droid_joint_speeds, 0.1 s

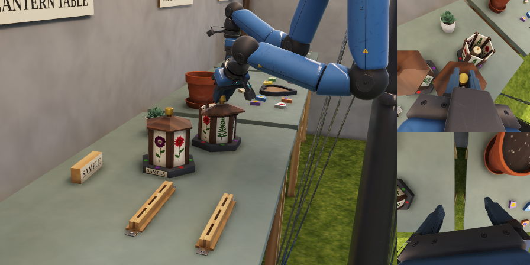R joints 40 11 103 0 -111 135, 408 -490 215, 5 -4 -100, 9 -99 5, 94. L joints -17 -16 120 31 -74 -41, 392 5 210, 31 -61 -73, -86 -51 6, 23. Torso joints 845. Base. Camera 279 1402 538, 12 -94 -30, -99 -14 4

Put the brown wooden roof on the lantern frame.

[0.00, 0.00, 0.01, 0.00, 0.00, 0.00, 0.00, -0.44, 0.31, -0.42, 0.34, 0.36, -0.37, 1.00, 0.000, 0.000, 0.000, 0.00]
